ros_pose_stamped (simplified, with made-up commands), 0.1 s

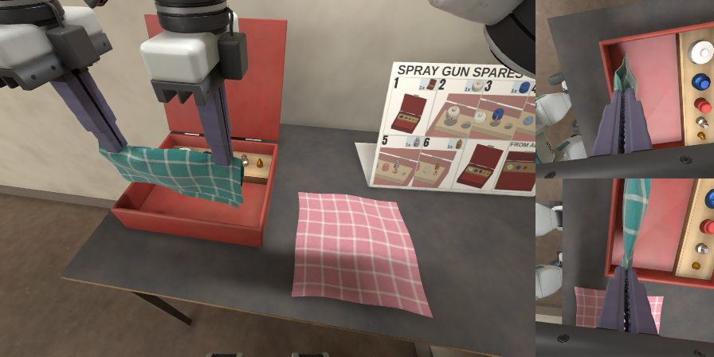R 395 68 227, 0 0 -100, 98 -17 0, 3. L 427 251 226, 0 0 -100, 99 -17 0, 3. Head 0 48. Camera 149 0 445, 67 0 -74, 0 -100 0
right_pose: {position: {x: 0.3945, y: 0.0677, z: 0.2272}, orientation: {x: -0.766, y: -0.643, z: -0.001, w: 0.000}}
right_gripper: {position: 0.0026}
left_pose: {position: {x: 0.4267, y: 0.2510, z: 0.2265}, orientation: {x: -0.764, y: -0.645, z: -0.001, w: 0.001}}
left_gripper: {position: 0.0029}
head: {pan: -0.002, tilt: 0.836}

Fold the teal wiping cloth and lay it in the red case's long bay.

right_pose: {position: {x: 0.3945, y: 0.0678, z: 0.2273}, orientation: {x: -0.765, y: -0.643, z: -0.001, w: 0.000}}
right_gripper: {position: 0.0058}
left_pose: {position: {x: 0.4266, y: 0.2511, z: 0.2265}, orientation: {x: -0.763, y: -0.646, z: -0.001, w: 0.001}}
left_gripper: {position: 0.0000}
